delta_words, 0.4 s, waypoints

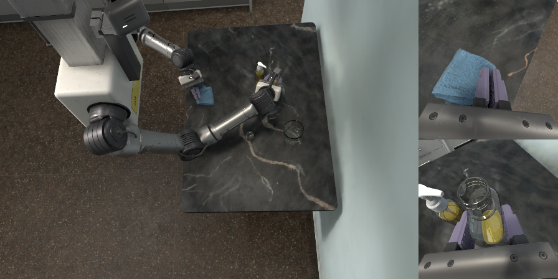R 113 1372 821, 32 50 80, 93 0 -36, 43. L -213 1436 811, 28 64 -71, -93 0 -36, 4. Base. Camera 1464, -10 92 38, 99 11 0

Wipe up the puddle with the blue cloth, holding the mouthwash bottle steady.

R right 0 tipaway 0 close 4 L right 65 down 2 away 28 tipaway 0 close 4 B500500500
